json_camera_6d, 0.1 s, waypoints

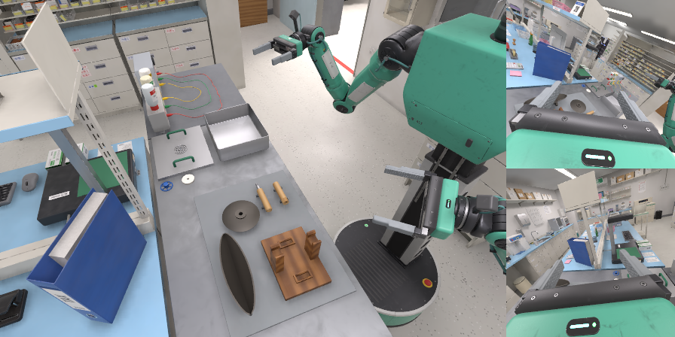R 43 -391 969, -84 47 -28, -52 -55 65, 110. L 277 54 585, -89 -23 39, 39 -84 39, 110. Base. Camera 942, -6 -69 -72
{"right": {"position": [0.043, -0.391, 0.969], "rotation": [-0.152, -0.693, -0.705, -0.523, -0.549, 0.652], "gripper": 0.110}, "left": {"position": [0.277, 0.054, 0.585], "rotation": [-0.238, -0.499, -0.833, 0.386, -0.836, 0.390], "gripper": 0.110}, "base": [0.000, 0.000, 0.000]}

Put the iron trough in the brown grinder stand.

{"right": {"position": [0.043, -0.393, 0.971], "rotation": [-0.150, -0.694, -0.705, -0.524, -0.548, 0.651], "gripper": 0.110}, "left": {"position": [0.277, 0.051, 0.587], "rotation": [-0.237, -0.501, -0.832, 0.386, -0.835, 0.392], "gripper": 0.110}, "base": [0.051, -0.093, -0.133]}
